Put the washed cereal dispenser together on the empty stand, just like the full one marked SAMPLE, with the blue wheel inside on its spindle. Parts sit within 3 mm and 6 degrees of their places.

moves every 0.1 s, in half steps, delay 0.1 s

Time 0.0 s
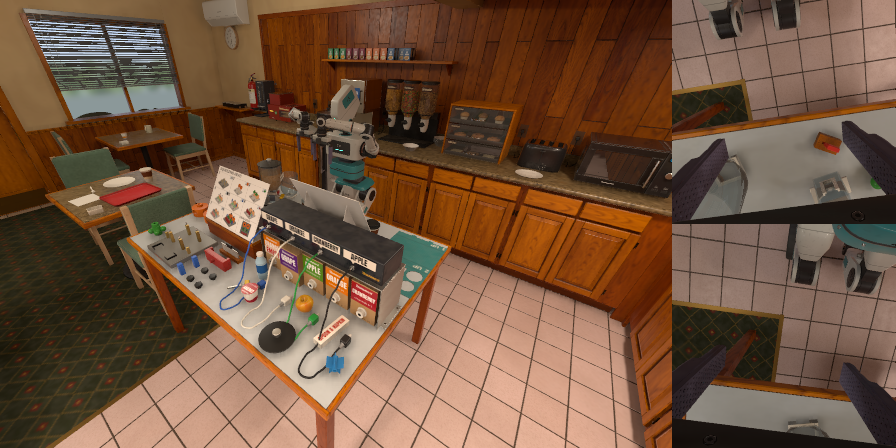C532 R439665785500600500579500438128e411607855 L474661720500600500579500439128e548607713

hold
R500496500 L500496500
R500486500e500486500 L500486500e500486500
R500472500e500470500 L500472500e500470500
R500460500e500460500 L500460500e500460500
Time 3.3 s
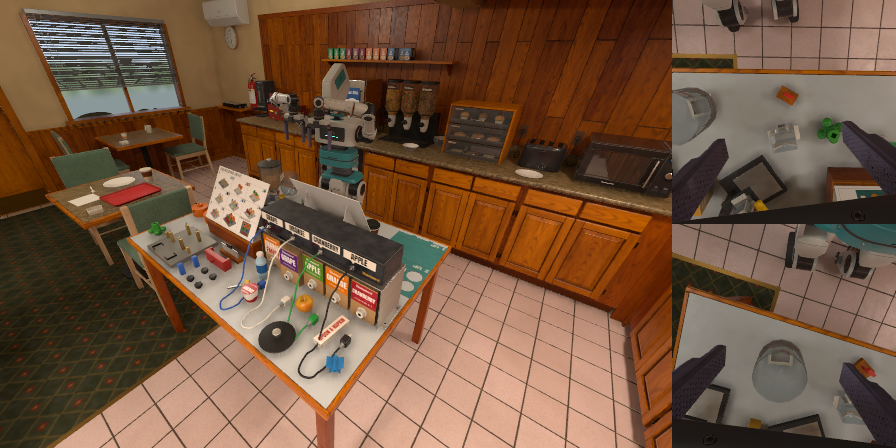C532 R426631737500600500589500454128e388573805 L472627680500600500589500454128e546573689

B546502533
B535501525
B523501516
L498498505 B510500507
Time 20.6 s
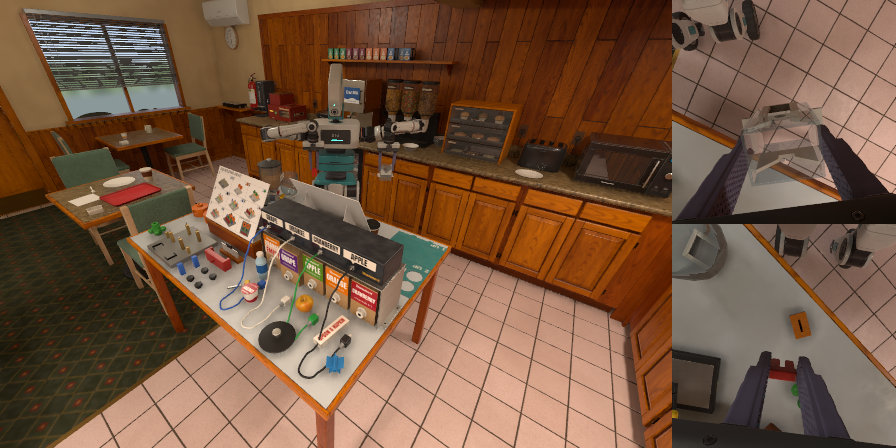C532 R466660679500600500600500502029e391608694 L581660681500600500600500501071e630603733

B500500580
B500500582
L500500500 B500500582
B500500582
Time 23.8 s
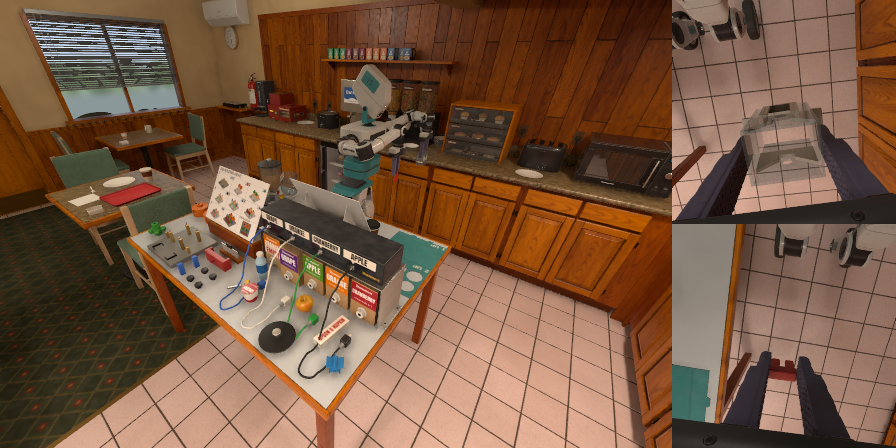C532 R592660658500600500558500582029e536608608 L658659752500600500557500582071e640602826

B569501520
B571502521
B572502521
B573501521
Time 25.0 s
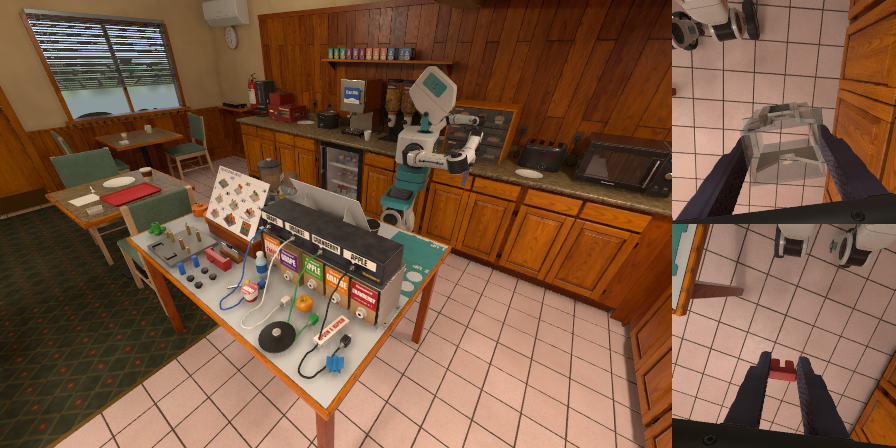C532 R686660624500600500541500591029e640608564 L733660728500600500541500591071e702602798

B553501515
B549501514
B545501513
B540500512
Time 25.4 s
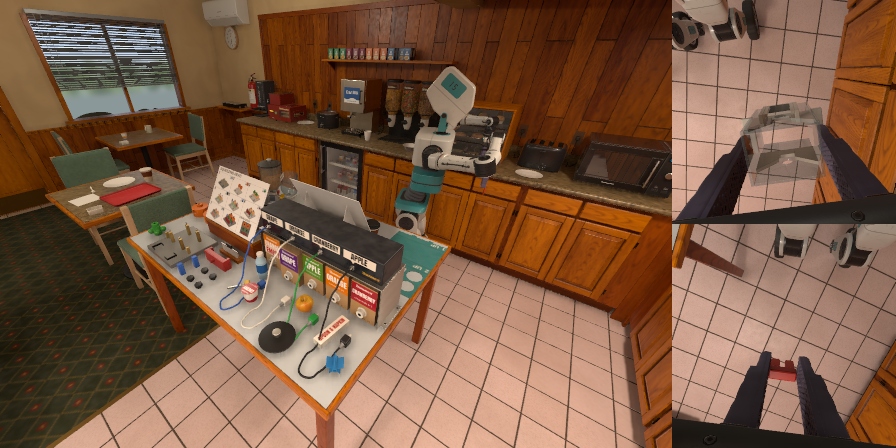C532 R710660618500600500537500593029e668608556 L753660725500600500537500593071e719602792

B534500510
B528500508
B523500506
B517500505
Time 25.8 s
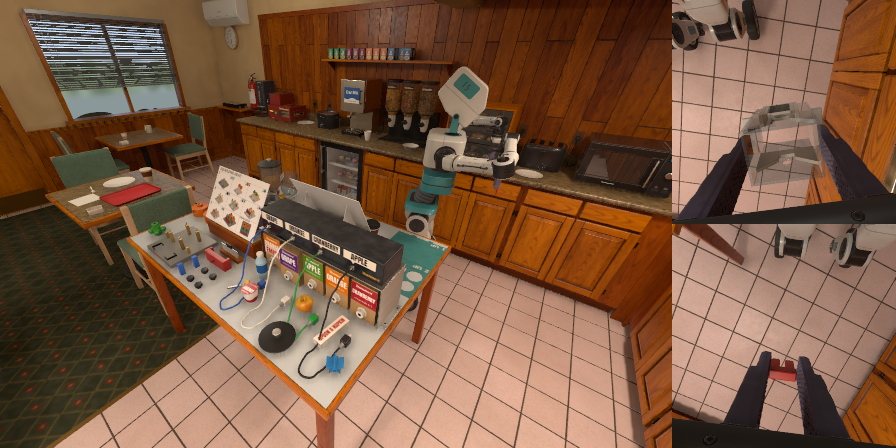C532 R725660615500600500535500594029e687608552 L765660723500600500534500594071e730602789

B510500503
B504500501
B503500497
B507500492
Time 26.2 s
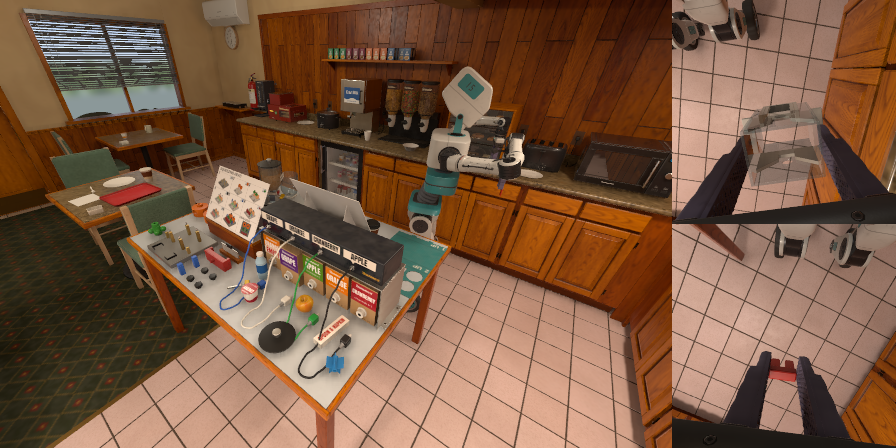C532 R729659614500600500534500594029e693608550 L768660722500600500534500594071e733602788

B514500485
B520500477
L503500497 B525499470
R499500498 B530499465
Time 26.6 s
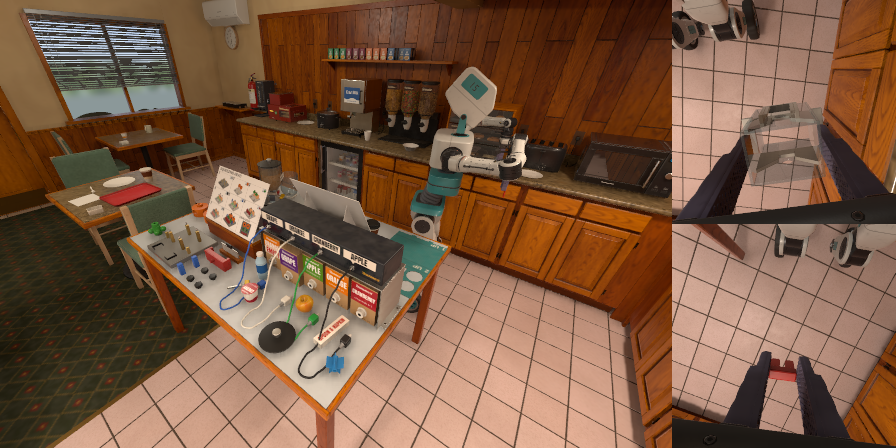C532 R732659608500600500539500592029e692608547 L777660714500600500539500592071e743602783

B536499459
B541498453
B545498447
B549497442
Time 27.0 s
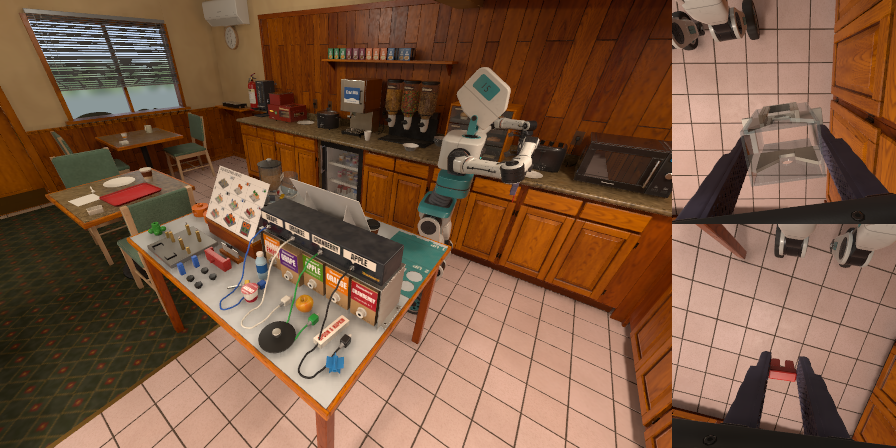C532 R737659593500600500551500586029e690608538 L796660691500600500551500586071e770602765

L499500498 B553497437
R499502498 B556496433
B560496429
B563496425
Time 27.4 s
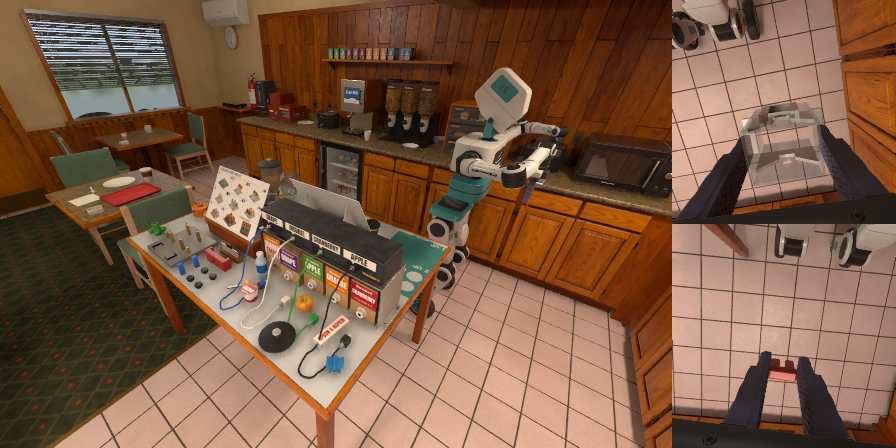C532 R741660568500600500567500575029e684608524 L818660654500600500566500575071e806602733

B565496422
B567495420
L499498498 B569494419
B570494418
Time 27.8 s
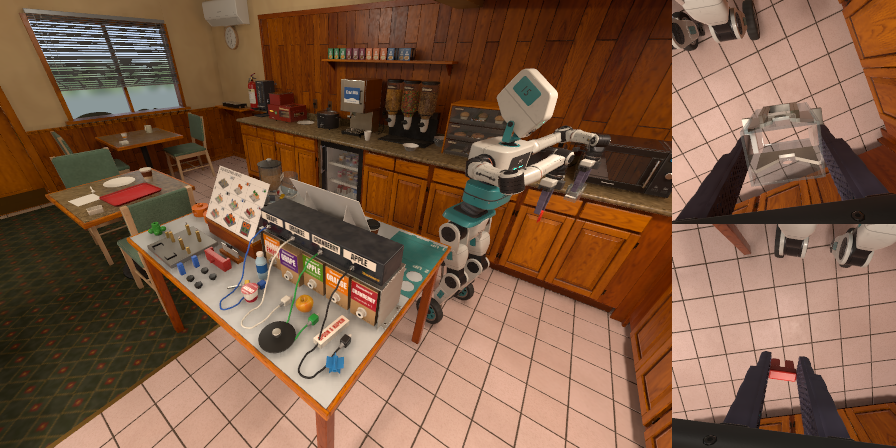C532 R740660539500600500583500556029e674608510 L835660603500600500582500557071e841602684

B570495417
B571495416
B571495416
B570494417
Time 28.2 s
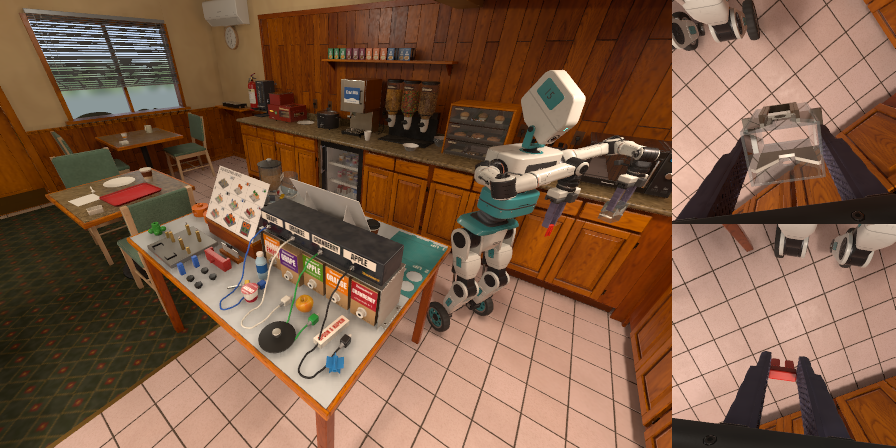C532 R730660508500600500594500534029e660608497 L839660547500600500594500534071e865602623

B568494419
B566495421
B564496424
B562496427
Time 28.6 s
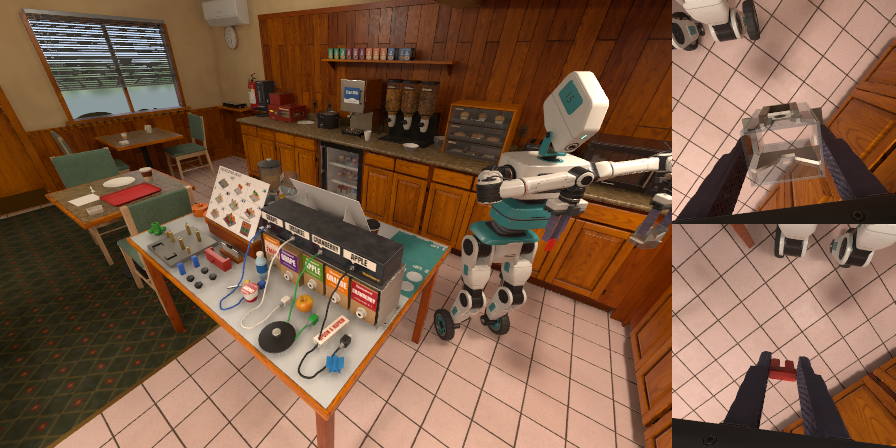C532 R714660482500600500600500510029e642608488 L828660493500600501600500510071e873602559

B559496430
B555497434
B551497439
L501500502498500501500 B548498444
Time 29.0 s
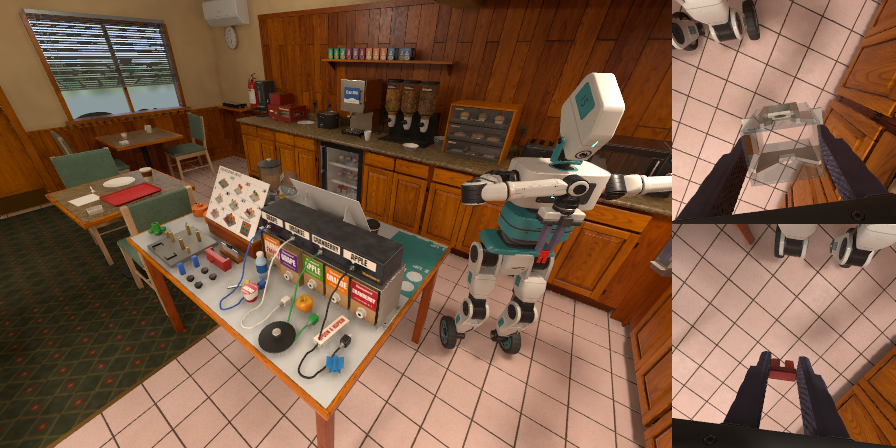C532 R696660463500600500599499489029e627608485 L810660450500600501599500489071e867602505

L501500502 B544498449
B538498454
B533499460
R501498502 B528499466
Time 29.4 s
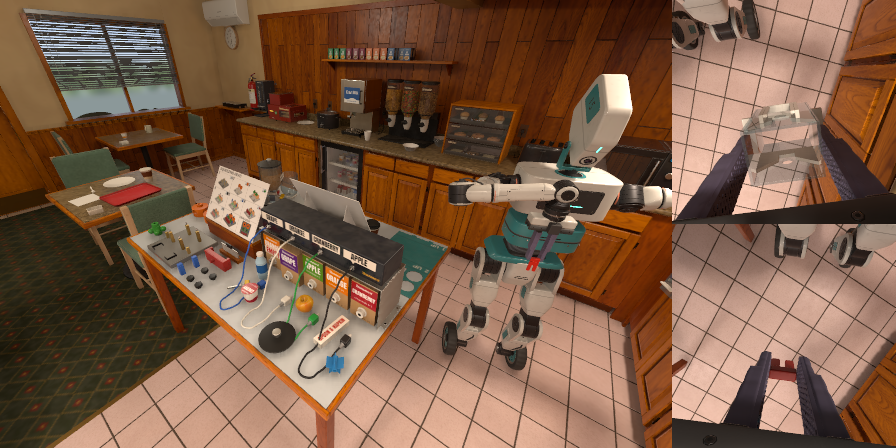C532 R680660453500600500597500474029e614609484 L791660422500600500597500474071e855602466

B523499473
L501498502 B517500480
L502498504 B511500487
B506500493
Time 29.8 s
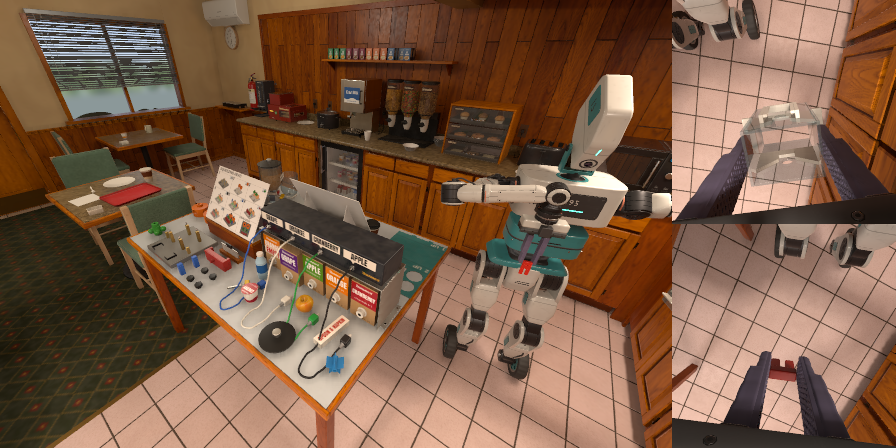C532 R672660448500600500594500467029e608608484 L780660410500600500594500467071e846602446

hold
hold
hold
B501500499
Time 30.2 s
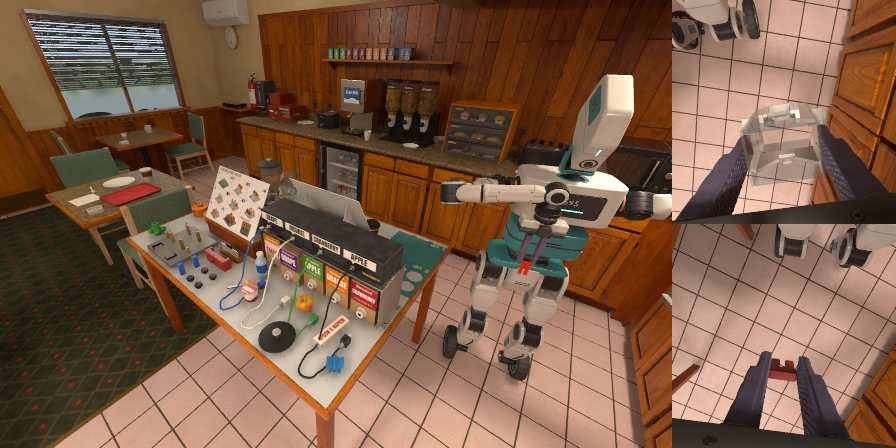C532 R671659448500600500594500466029e607608485 L779660409500600500594500466071e845603443

B505500498
B509500497
B513500496
B517500495
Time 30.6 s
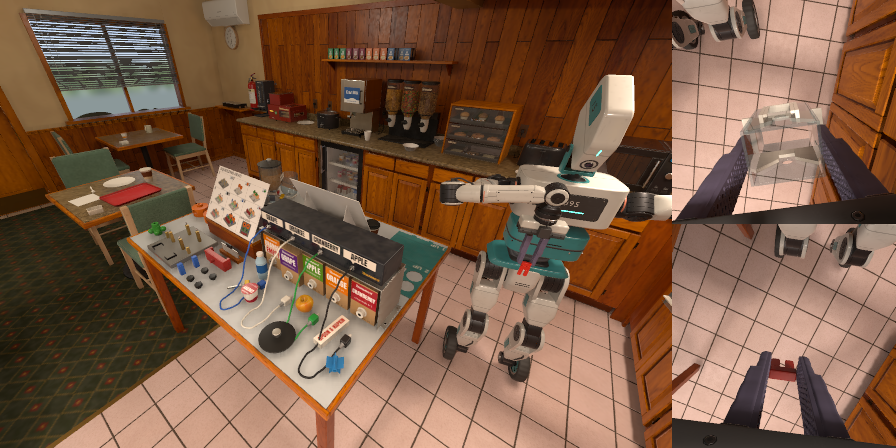C532 R670659446500600500594500465029e606608483 L777660406500600500594500466071e844603441

B522500494
B526500492
B530500490
B533499489
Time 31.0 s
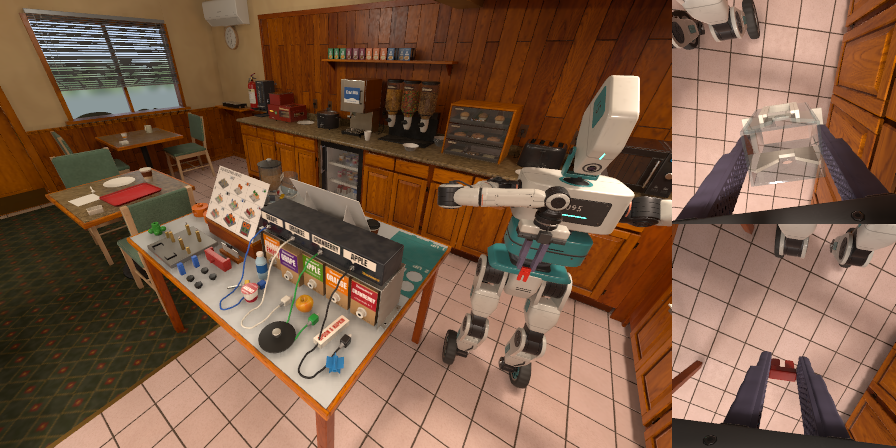C532 R665659438500600500593500463029e603608477 L772660396500600500593500464071e840603430

B537499489
B540500488
B544500486
B548499485
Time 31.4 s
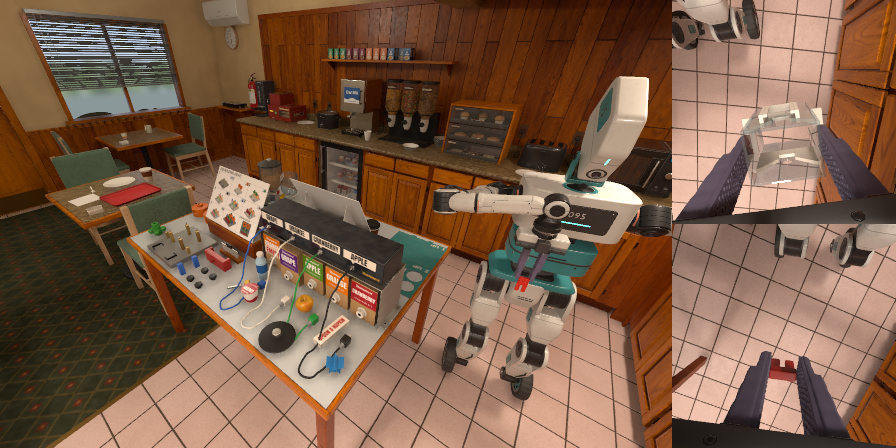C532 R656659425500600500592500460029e596608467 L761660379500600500592500460071e831603412

B551499484
B554499483
B557499482
B559499482
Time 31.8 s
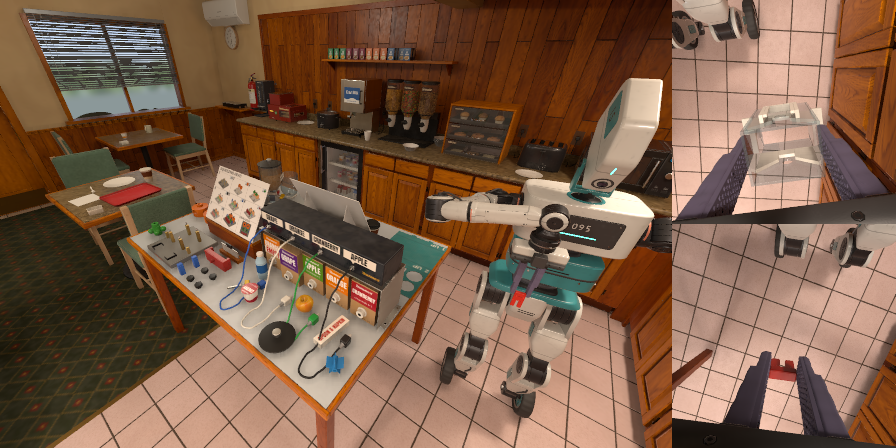C532 R643659407500600500589500455029e585608453 L746660356500600500590500456071e817603386

B562499481
B564499480
B567499479
B568499478
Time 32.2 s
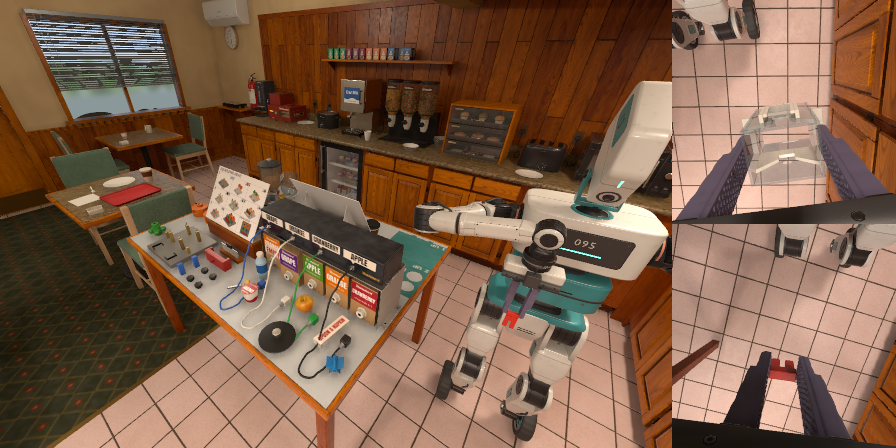C532 R626659387500600500587500450029e572608436 L726660330500600500587500450071e800603356

B570498478
B571498478
B573499478
B574499477
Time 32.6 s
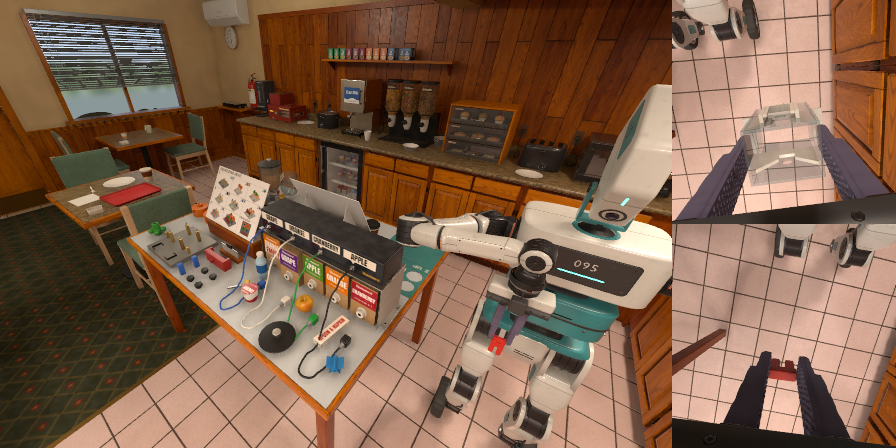C532 R606659366500600500583500444029e555608419 L702660302500600500583500445071e777603323

R500500500 B574498476
B574498476
B575498477
B575499477
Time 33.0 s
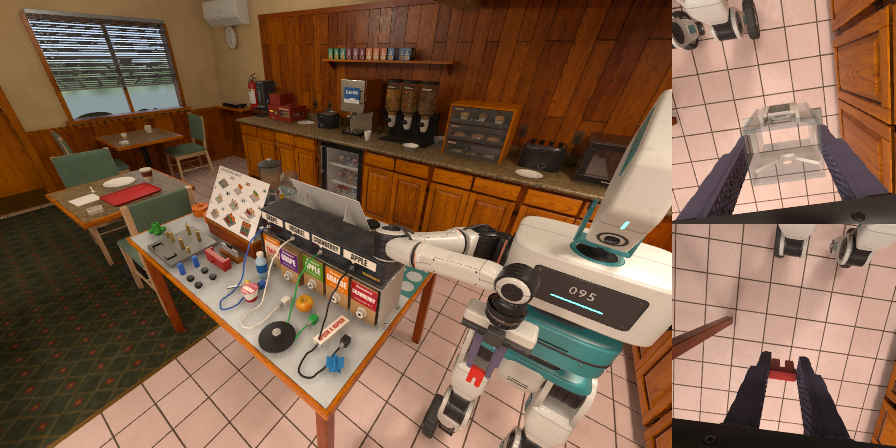C532 R583659345500600500579500438029e537608401 L674660274500600500579500439071e751603290

B575499477
B574499477
B574498477
B573498477
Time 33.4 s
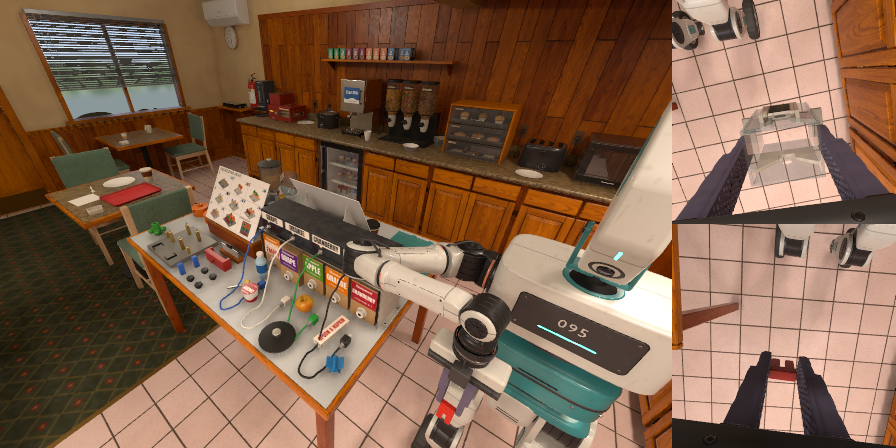C532 R559659325500600500574500433029e516608385 L645660248500600500574500433071e723603259

B571498478
B569499478
B568499478
B566499479
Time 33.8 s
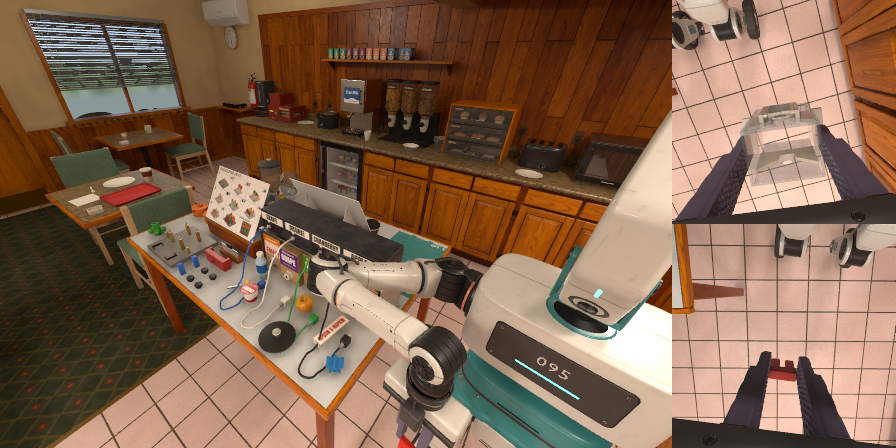C532 R535659308500600500570500428029e496608371 L615660226500600500570500428071e693603231

B564499480
B562499481
B559499482
B556499483
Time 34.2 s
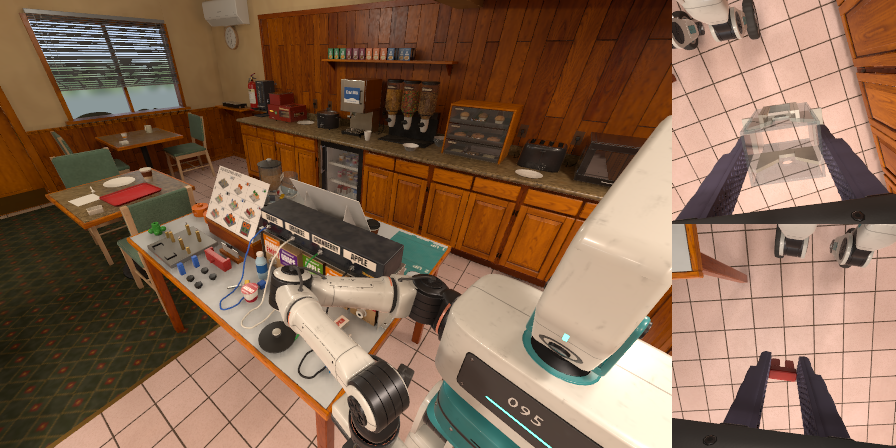C532 R512659294500600500565500424029e477608359 L587660207500600500565500424071e665603207

B554499483
B551499484
B547499485
B544499486
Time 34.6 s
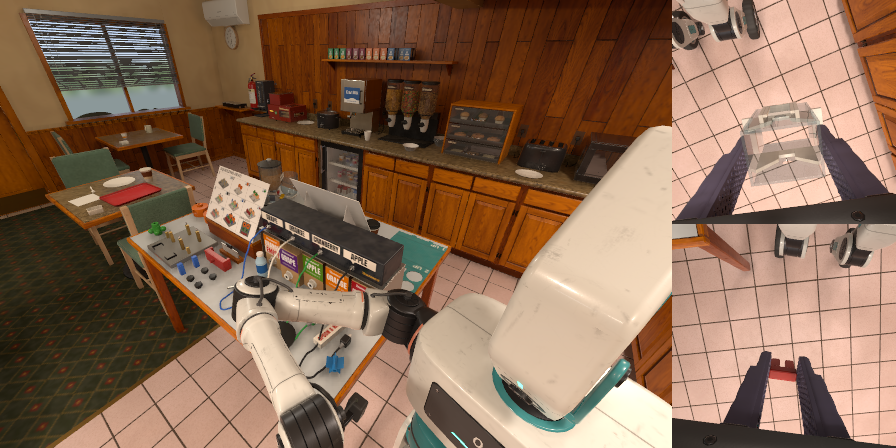C532 R493660284500600500561500421029e460608350 L563660193500600500561500421071e640603189

B540500487
B536500489
B533500490
B529500491
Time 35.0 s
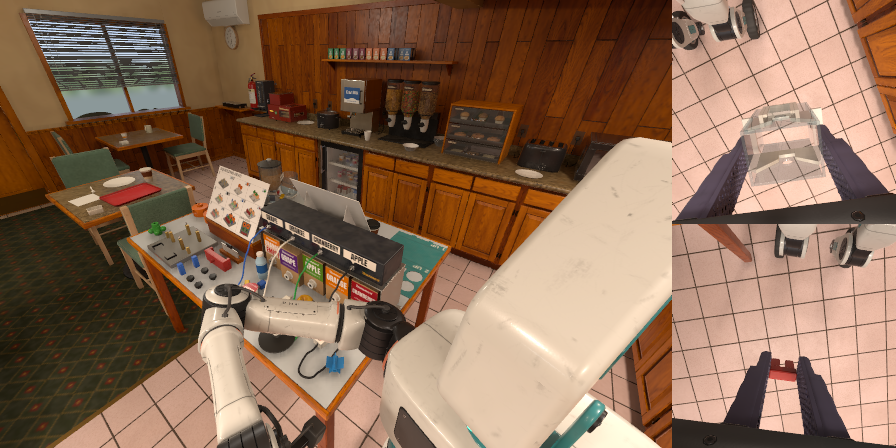C532 R478660277500600500558500419029e448608344 L545660184500600500558500419071e621602176

R500500500 B525500492
B521500494
B517500495
B512500496
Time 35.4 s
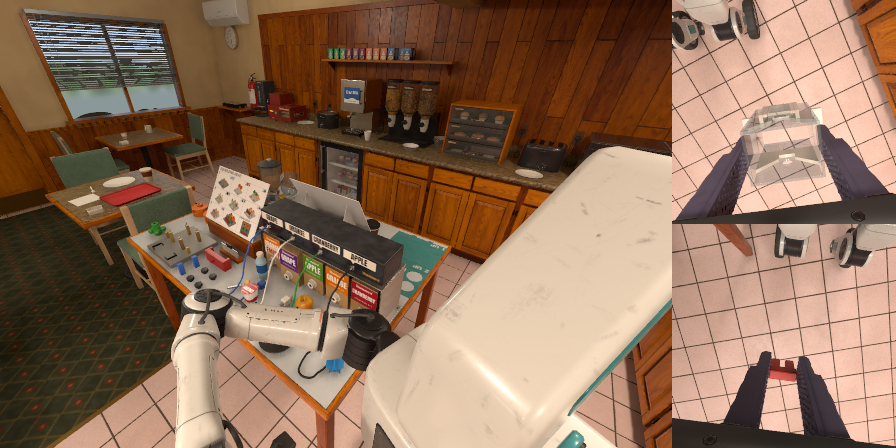C532 R469660273500600500556500417029e439608340 L534660178500600500557500418071e609603168

B508500497
hold
B503500497
B506500492
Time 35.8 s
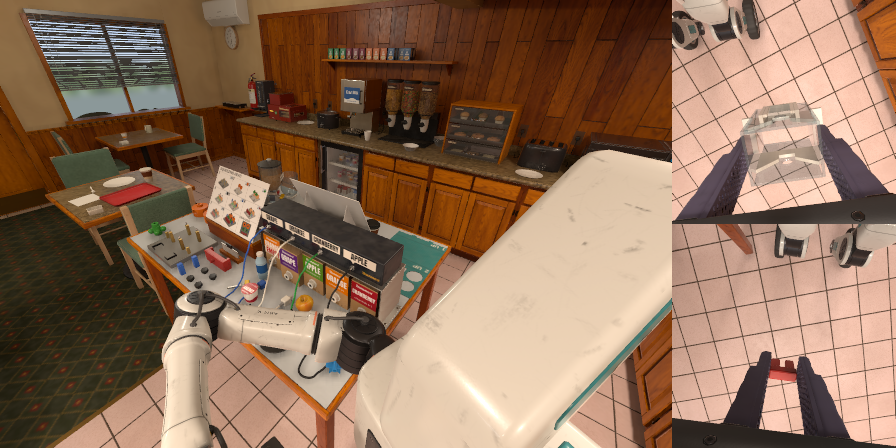C532 R467660272500600500556500417029e437608339 L531660177500600500556500417071e604603166

B511499485
B517499477
B523499470
B529500463
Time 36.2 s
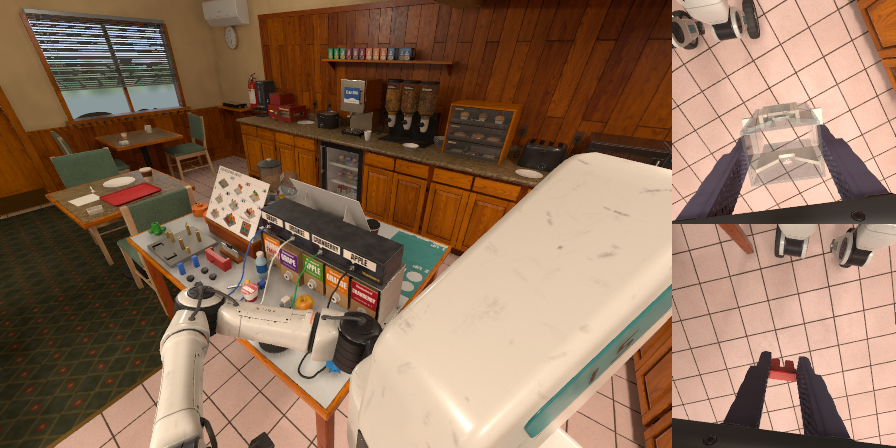C532 R461659274500600500551500414029e435608342 L520659176500600500551500414071e595603161

L497500499 B533499456
R498500501 B537498450
B542498444
B546498439
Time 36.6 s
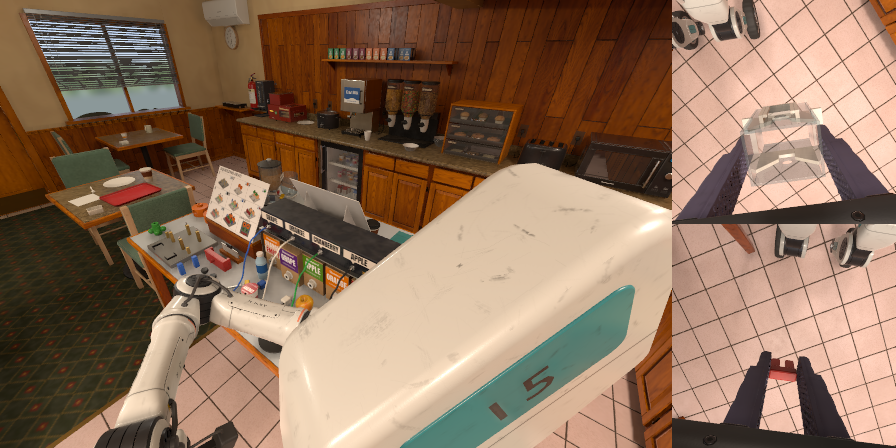C532 R446659280500600500539500408029e430608351 L490659174500600500539500408071e565602151

L498500501 B549497434
L498500501 B552496430
B555496426
R499502503 B557496423
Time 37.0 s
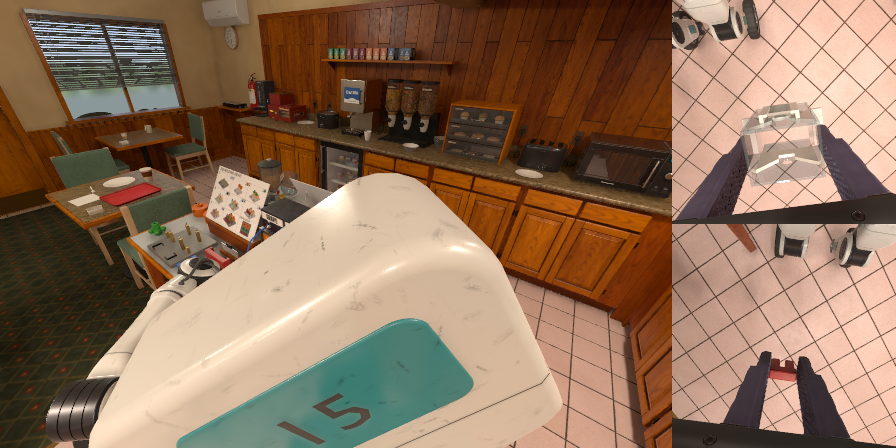C532 R426659293500600500519500402029e425608365 L447659180500600500519500402071e518602142

L498500501 B559496420
B561495419
R501500502 B562495418
B561495417
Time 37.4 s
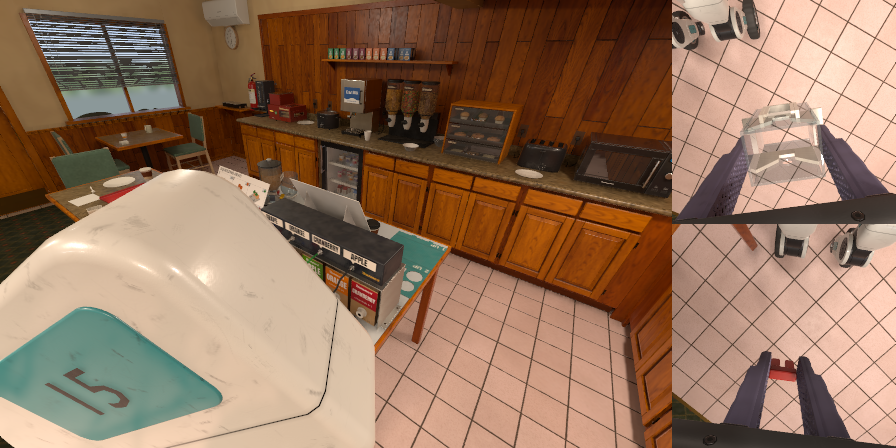C532 R406660313500600500494500400029e423609383 L399660198500600500495500400071e459602144

B561495417
B561496418
B560496420
B558496422
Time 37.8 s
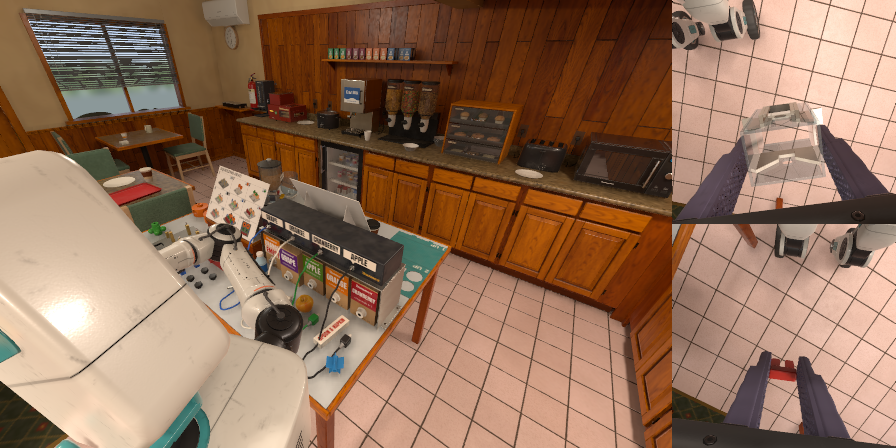C532 R392660338500600500470500405029e426608401 L356660229500600500470500405071e400602161

B556496425
B553496428
B550497432
B547497437
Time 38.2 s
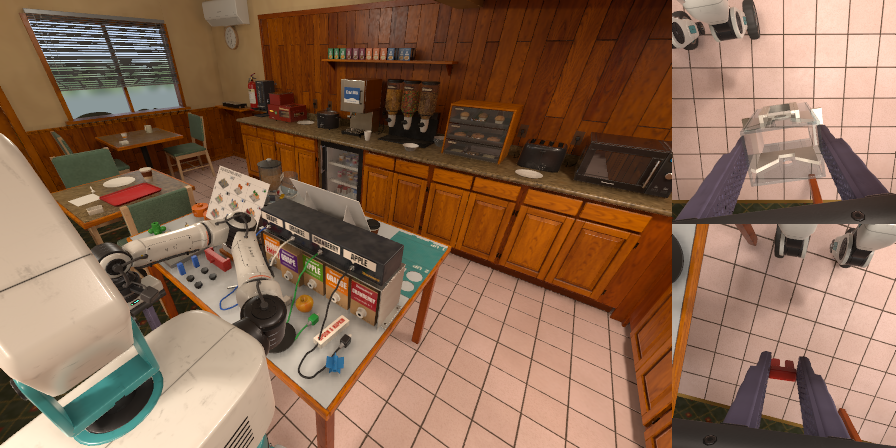C532 R385660363500600500449500414029e432609417 L325660265500600500449500414071e352602190

B543498442
B539498448
B534499454
B529499460
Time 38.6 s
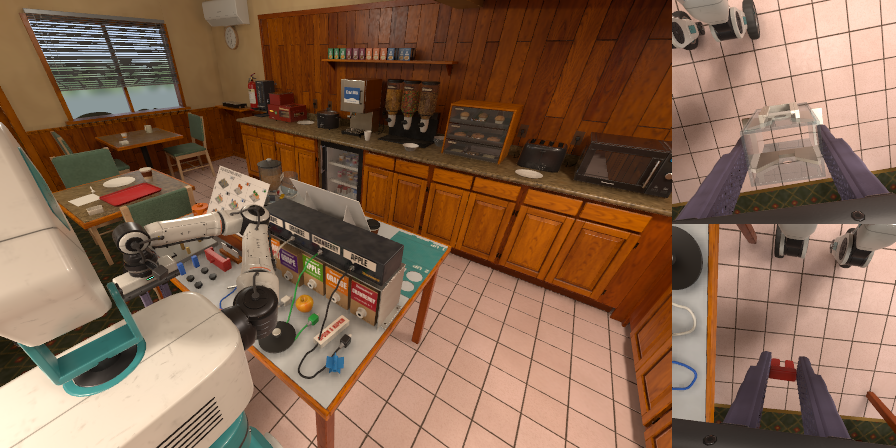C532 R383660383500600500435500424029e439609429 L308660296500600500435500424071e319602219

R499500498 L501500497 B524499467
B519499474
L501498497 B514500482
L501498497 B509500489
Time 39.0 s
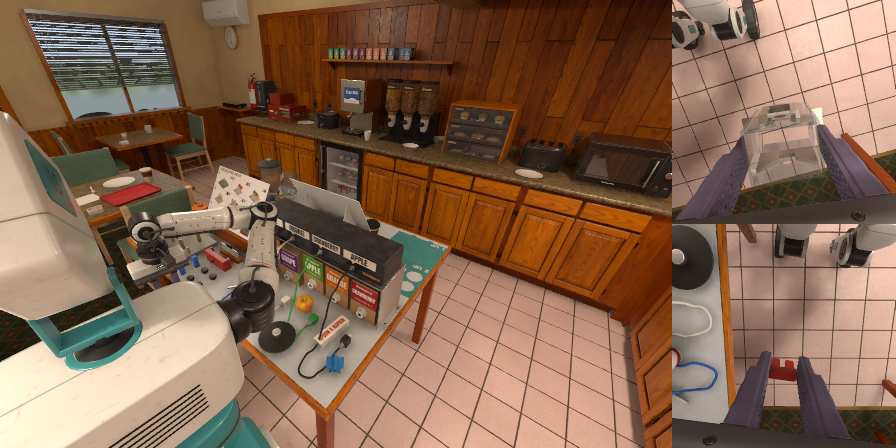C532 R383660394500600500428500431029e444609434 L301660314500600500428500430071e304602238

R499498498
L501500497
hold
hold
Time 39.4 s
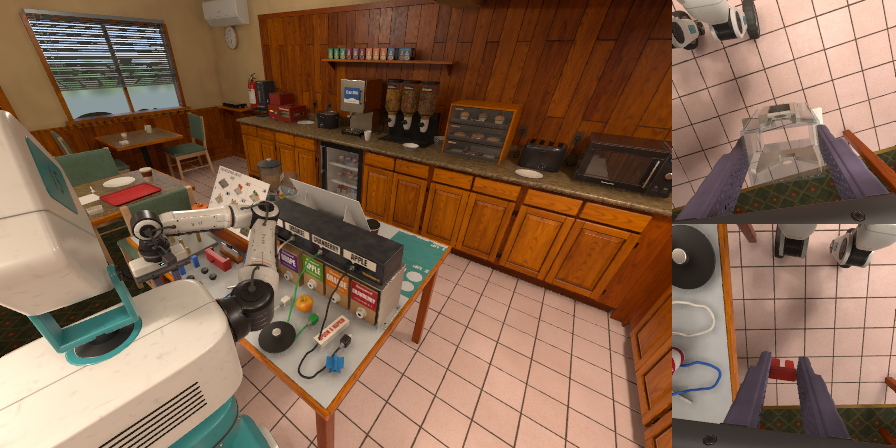C532 R383659395500600500427500431029e445608435 L300660316500600500427500431071e301603242

hold
hold
B500500496
B500500489
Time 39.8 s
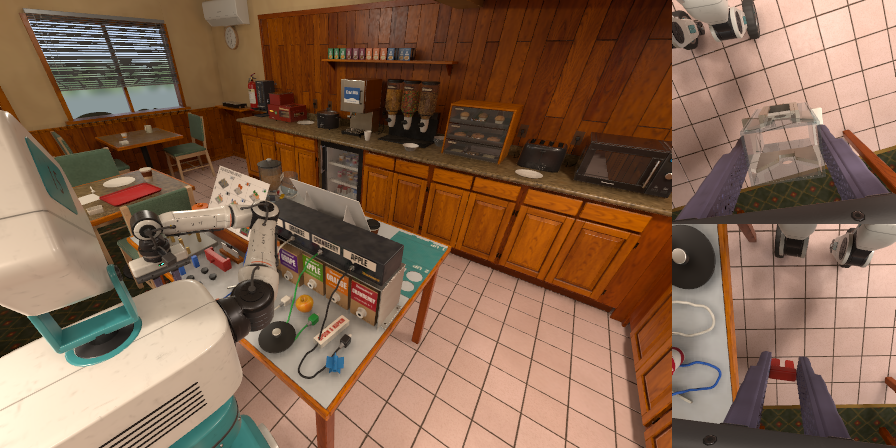C532 R383659395500600500427500431029e445608435 L300660316500600500427500431071e301603241

B500500481
B500500474
B501500468
L501500502 B501500461
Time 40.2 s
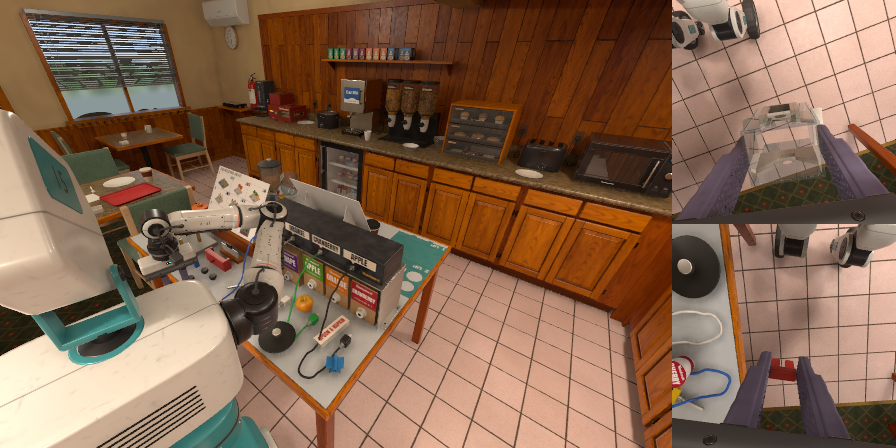C532 R389659397500600500423500436029e451608434 L301660324500600500423500436071e298603248

B501500454
R503500501 B500500448
B500500443
B501500438
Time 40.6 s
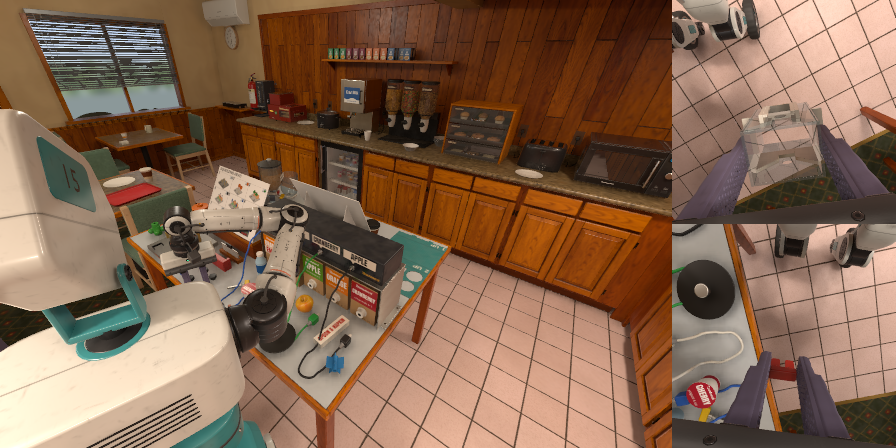C532 R402659401500600500414500448029e468608429 L304660341500600500415500448071e290602266

B501500433
B501500429
L501498502 B501500426
B501500423
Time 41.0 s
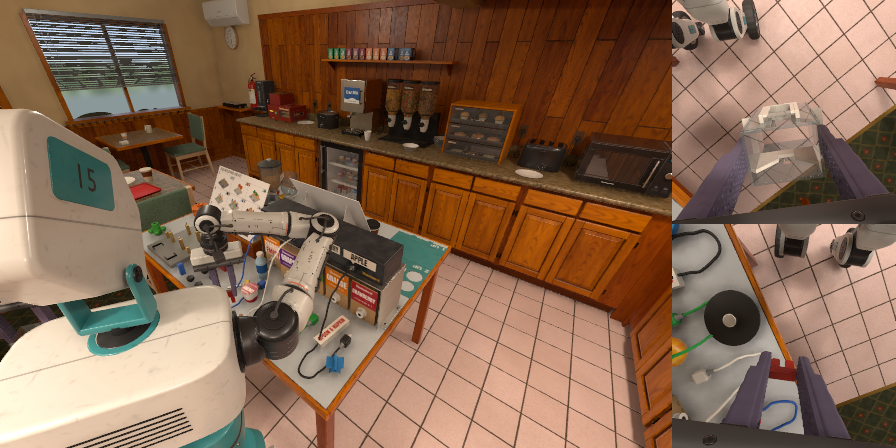C532 R421659403499600500406500467029e491609417 L313660365500600500406500467071e284602293

B501500420
B501500418
R502500499 B501500417
B501500417
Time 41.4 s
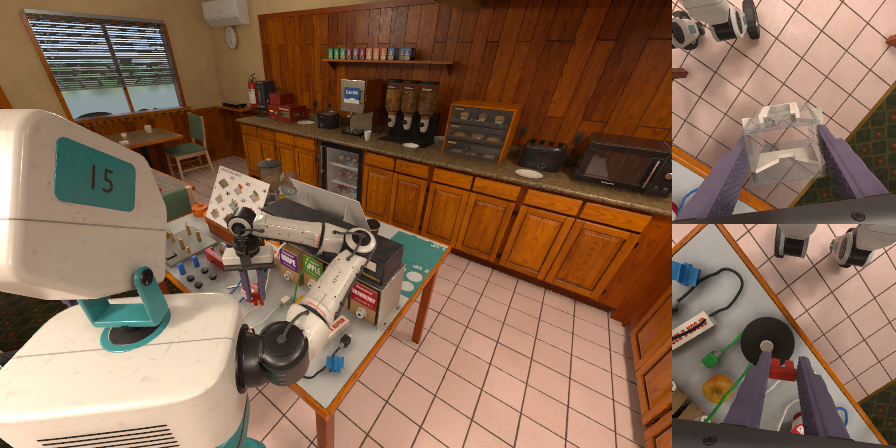C532 R444659400499600500400500491029e515609397 L330660390500600500400500491071e284602327

B501500417
B501500418
B501500419
B501500422
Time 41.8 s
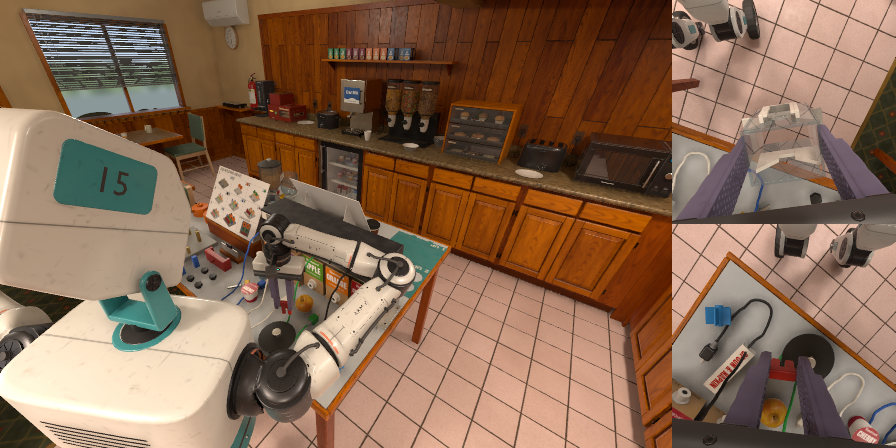C532 R466659391500600500401499516029e534609370 L353660411500600500401500516071e292602361

B501500425
B501500428
B501500431
B501500436
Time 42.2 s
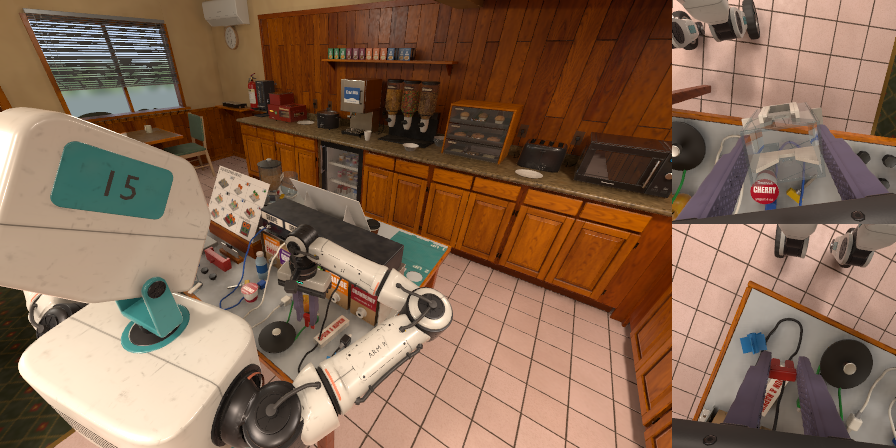C532 R483660379500600500408499538029e545609343 L377660424500600500408500538071e308602389

L499500498 B501500442
R498500501 B501500447
B501500453
B501500459
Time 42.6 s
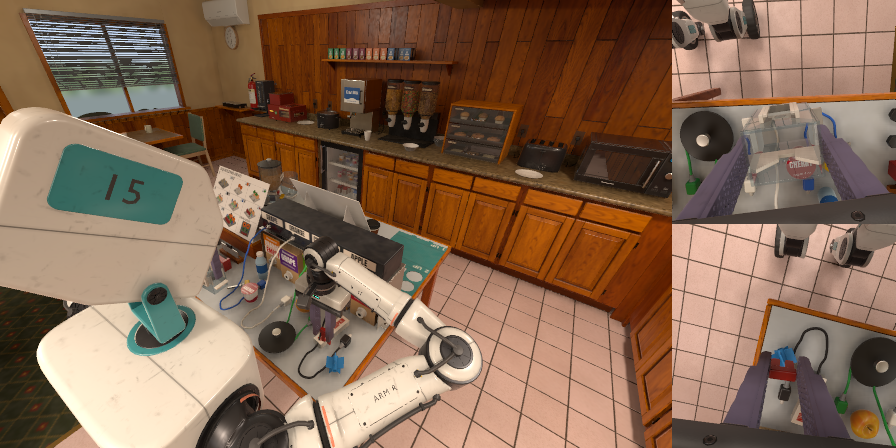C532 R494660367500600500416500554029e548609320 L398660429500600500416500554071e324602409

B500500465
B500500472
B500500480
L498500501 B500500487
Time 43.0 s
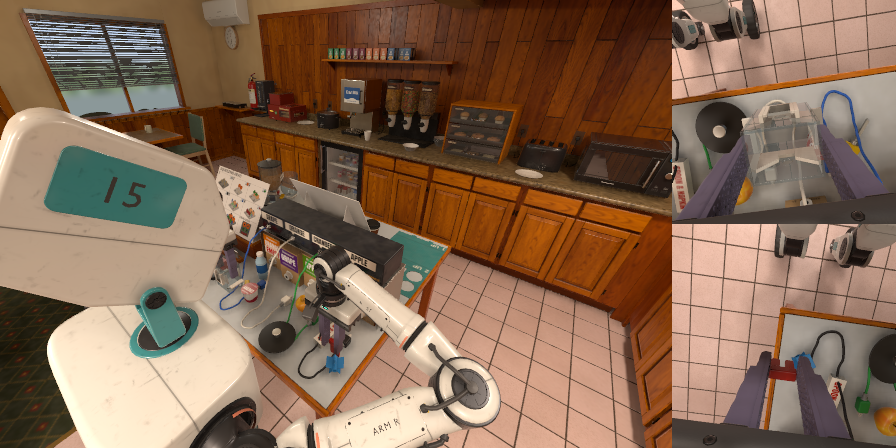C532 R499660360500600500421500562029e549609306 L409660431500600500421500562071e335602419

R499500503 L496500502
hold
hold
hold
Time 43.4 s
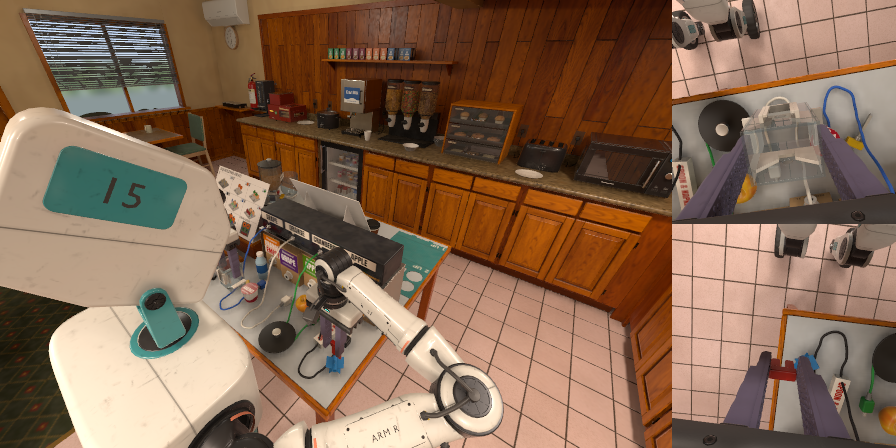C532 R500660359500600500422500563029e548608303 L411660431500600500422500563071e337603420

hold
R519500483 L518512486500486500500
R542500465 L538528471500468500500
R561500448 L558538458500456500500
R572500439 L568544450500448500500
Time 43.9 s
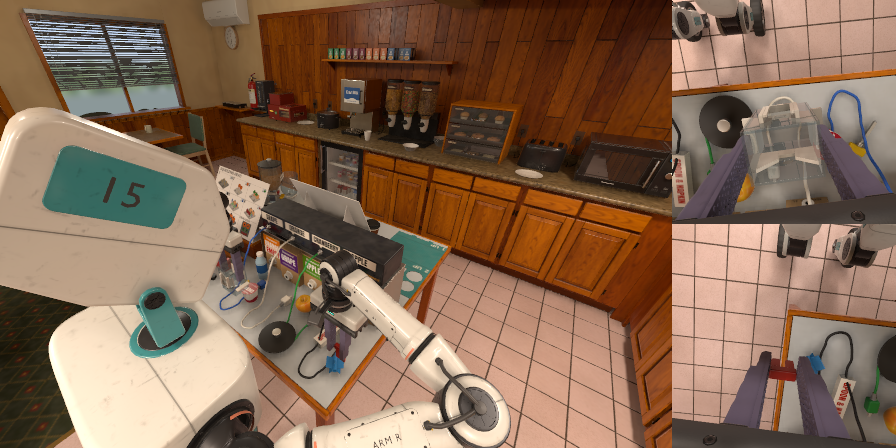C532 R504659355500600501422499563029e550610298 L415663428500600500415500553071e340601422

R577500437 L571550448499444498500e575464523
R577500437497500499500 L572550445499442498500e583464521
R578500434 L572550445499442498500e593470519
R578500434 L573550447499442498500e599476514
